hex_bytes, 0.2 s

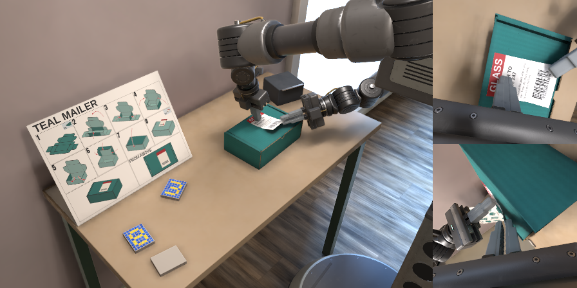R 230 780 1106, -95 29 -14, 32 90 -30, 5. L 141 785 1130, 28 95 16, 73 -10 -68, 0. Camera 875, 0 62 78, 100 0 0

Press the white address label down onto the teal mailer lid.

7FE7D3800800800800DD181A826791800800800FFF
